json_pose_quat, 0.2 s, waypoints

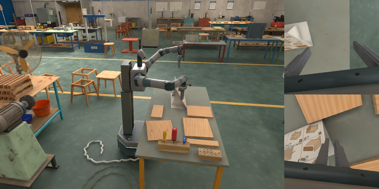R 581 -191 148, 0 0 -100, -50 -87 0, 16. L 561 417 358, 0 0 -100, 0 100 0, 128. Base. Camera 366 -2310 1220, -11 89 -44, 99 12 -1
{"right": {"position": [0.581, -0.191, 0.148], "rotation": [0.001, -0.966, 0.258, -0.001], "gripper": 0.016}, "left": {"position": [0.561, 0.417, 0.358], "rotation": [0.001, 0.000, -1.000, 0.000], "gripper": 0.128}, "base": [0.000, 0.000, 0.000]}

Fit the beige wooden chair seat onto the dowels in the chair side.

{"right": {"rotation": [-0.001, -0.967, 0.256, -0.001]}, "left": {"position": [0.561, 0.418, 0.358], "rotation": [0.000, 0.000, -1.000, 0.000]}, "base": [0.007, 0.013, -0.009]}
